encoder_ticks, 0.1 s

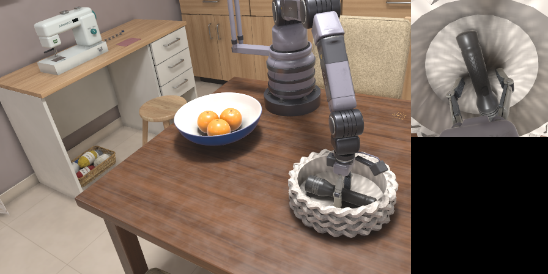R joints -37 72 68 0 40 127, 440 336 31, 0 0 -100, 100 1 0, 61. Camera 1157 557 678, -64 -56 -52, -58 80 -15
1624,2864,2825,2053,2504,3488,61

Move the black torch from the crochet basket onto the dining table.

1624,2862,2826,2053,2505,3488,21
